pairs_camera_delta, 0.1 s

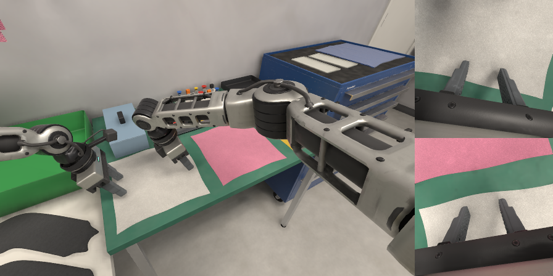R -68 70 600, 34 60 73, 46 57 -68, 49. L -246 128 531, 33 60 73, 47 57 -68, 49. Base. Head -20 40. Camera 465, 0 -77 -64

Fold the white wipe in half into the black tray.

R: position x=+0 y=+5 z=+4 rotation rx=+0.0 ry=-0.1 rz=+0.1 | L: position x=+0 y=+5 z=+4 rotation rx=+0.0 ry=-0.1 rz=+0.0 | base forward=+0 left=+0 turn_left=+0.0
